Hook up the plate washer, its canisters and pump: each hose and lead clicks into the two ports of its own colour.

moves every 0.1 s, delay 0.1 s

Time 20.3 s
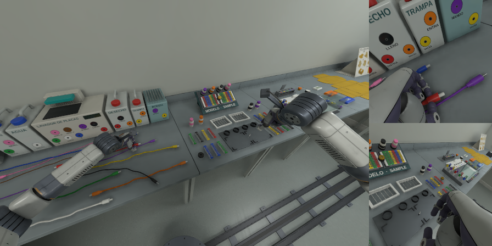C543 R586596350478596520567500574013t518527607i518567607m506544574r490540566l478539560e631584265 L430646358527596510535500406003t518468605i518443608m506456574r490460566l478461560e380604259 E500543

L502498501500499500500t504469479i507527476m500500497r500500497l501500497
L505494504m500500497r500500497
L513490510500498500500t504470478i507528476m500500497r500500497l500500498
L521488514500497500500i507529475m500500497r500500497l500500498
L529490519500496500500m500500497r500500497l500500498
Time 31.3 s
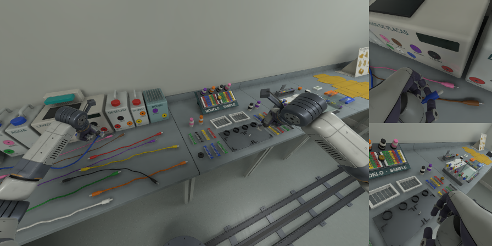C543 R586596350478596520567500574013t518527607i518567607m506544574r490540566l478539560e631584265 L386627358535592519592470474000t519464605i518441607m507455562r490458556l478458551e379599264 E500543

L467500481498482494500
L467501482498482494500
L468503483499482494500
L468505484499482494500
L471509486500482494500
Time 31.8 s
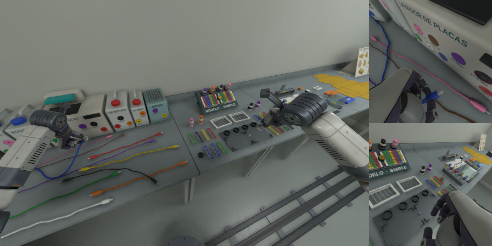C543 R586596350478596520567500574013t518527607i518567607m506544574r490540566l478539560e631584265 L370627350537588528591460505000t519464605i518441607m507455562r490458556l478458551e375597257 E500543

L474514490500482494500
L480517495500484494500
L486517499500487495500
L492515502500490497500
L497511502501494499500t503473480i507529475r500499500
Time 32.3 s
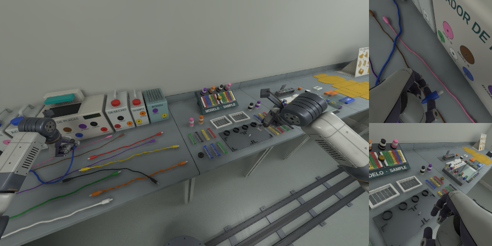C543 R586596350478596520567500574013t518527607i518567607m506544574r490540566l478539560e631584265 L359635347537584538582451528000t519464605i518441607m507455562r490458556l478458551e375599254 E500543

L499505502501497500500
L500502500500499500500
L500500500
hold
hold
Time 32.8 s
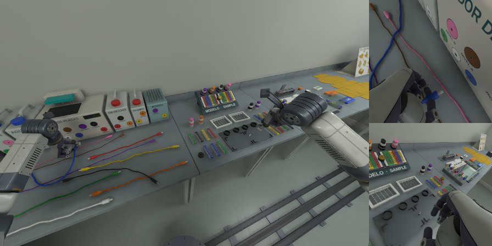C543 R586596350478596520567500574013t518527607i518567607m506544574r490540566l478539560e631584265 L359637347536584540581450532001t519464605i518441607m507455562r490457556l478458551e376600255 E500543

hold
L498499505
L495499510501501500500
L492499519501502500500
L490499524501502500500
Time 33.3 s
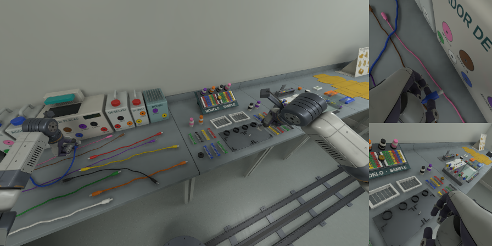C543 R586596350478596520567500574013t518527607i518567607m506544574r490540566l478539560e631584265 L357636350537584541581450531001t519464605i519441607m507455562r490457556l478458551e377600257 E500543

L489498526501502500500
L490499524
L493499519
L496499514
L497499508500499501500
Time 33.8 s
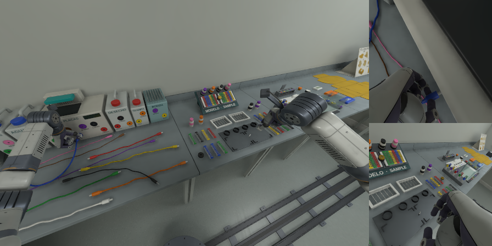C543 R586596350478596520567500574013t518527607i518567607m506544574r490540566l478539560e631584265 L353636361538583540581449528001t519464605i519441607m507455562r490457556l478458551e380597269 E500543

L498499505
L499500503500499500500
L499500503
hold
hold
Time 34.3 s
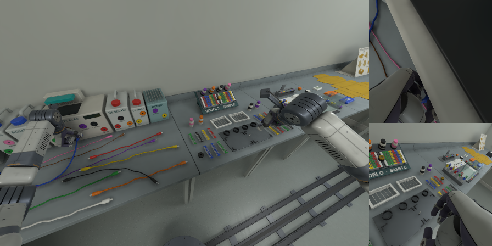C543 R586596350478596520567500574013t518527607i518567607m506544574r490540566l478539560e631584265 L352636363537584540581450530000t517463605i518441607m507455562r490457556l478458551e381596272 E500543

hold
Lt504474481i507529474
hold
L500499503499499504500
L501499506496499510500
L501499508493498515500
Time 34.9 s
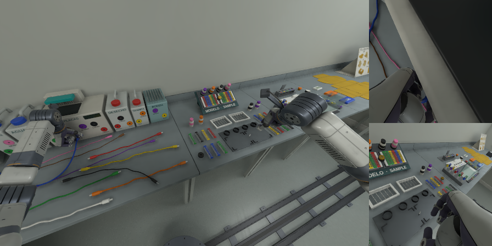C543 R586596350478596520567500574013t518527607i518567607m506544574r490540566l478539560e631584265 L352636363535584540582451530000t517463605i518441607m507455562r490457556l478458551e381596273 E500543

L501499508492497518500
L501499508495496511500
L501499507500496497500
L500499506505497486500
L499500506507499482500
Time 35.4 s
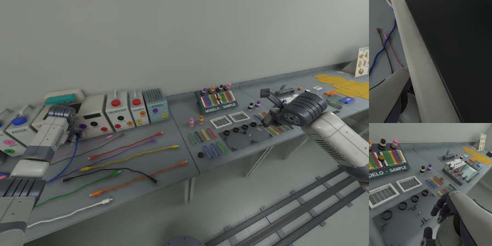C543 R586596350478596520567500574013t518527607i518567607m506544574r490540566l478539560e631584265 L352636364519592533587469539000t516463605i518440607m507455562r490457556l478458551e384596278 E500543

L498500506507500482500
L498499506507500482500
L499499506508500481500
L499500506508501481500t506475483i508530474
hold
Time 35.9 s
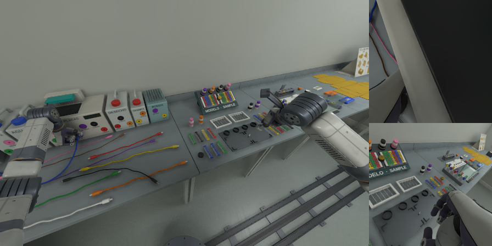C543 R586596350478596520567500574013t518527607i518567607m506544574r490540566l478539560e631584265 L352636365544578544572440535000t515462605i518440607m507455562r490457556l478458551e383595278 E500543

L500499505500501503500
L501499506495500513500
L500499507493500518500
L500500507493500518500
L500499506494501518500
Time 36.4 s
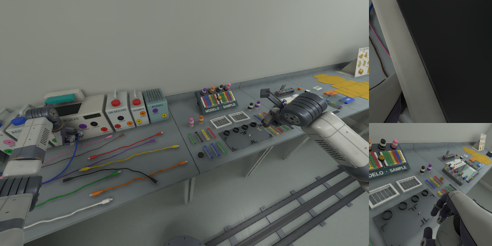C543 R586596350478596520567500574013t518527607i518567607m506544574r490540566l478539560e631584265 L352636365541581542574444536000t515462605i518440607m507455562r490457556l478458551e384594279 E500543

L500499506494501519500
L500499507493501519500
L499499507496500511500
L499499506501500498500
L498499506506500487500t507475480i508531477
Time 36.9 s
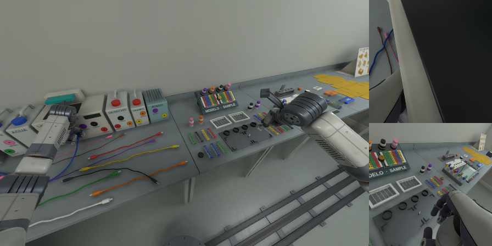C543 R586596350478596520567500574013t518527607i518567607m506544574r490540566l478539560e631584266 L351636366516593532586471541000t515462605i518439607m507455562r490457556l478458551e385595280 E500543

L497499506507501482500
L497499506508501482500
L497499506508501482500
hold
L498499507500501502500
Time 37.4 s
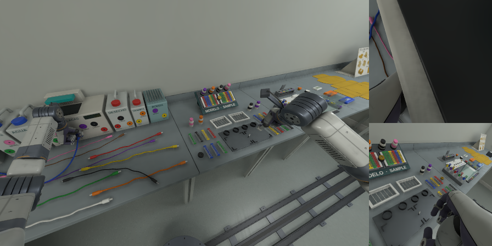C543 R586596350478596520567500574013t518527607i518567607m506544574r490540566l478539560e631584266 L352636366539582542575445536000t515462605i518439607m507455562r490457556l478458551e384595279 E500543

L499499507497501509500
hold
L498500507499500502500
hold
hold
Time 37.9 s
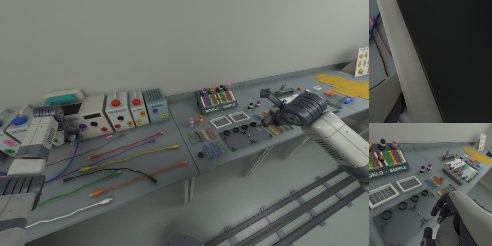C543 R586596350478596520567500574013t518527607i518567607m506544574r490540566l478539560e631584266 L352636366536584540578450538000t515461604i518439608m507455562r490457556l478458551e384595280 E500543

L498500507498501507500
L499500507496501512500
L498500507499501504500
L498500507503501494500
L498500507502501498500
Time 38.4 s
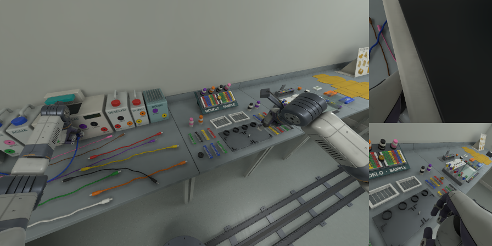C543 R586596350478596520567500574013t518527607i518567607m506544574r490540566l478539560e631584266 L351636366528588537582458539000t514461604i518439608m507455562r490457556l478458551e385595280 E500543

L498500507498500507500
L498500507499500503500
L498500506503501493500
L499500501505501491500
L500500496503501495500
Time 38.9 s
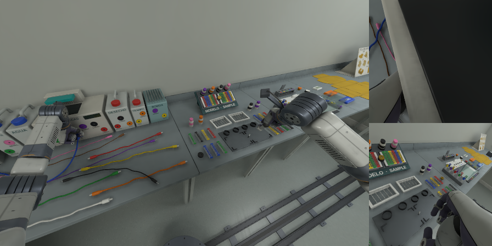C543 R586596350478596520567500574013t518527607i518567607m506544574r490540566l478539560e631584266 L351636366531587539580454539000t514461605i518439608m507455562r490457556l478458551e384595280 E500543

L501500496
hold
hold
hold
hold
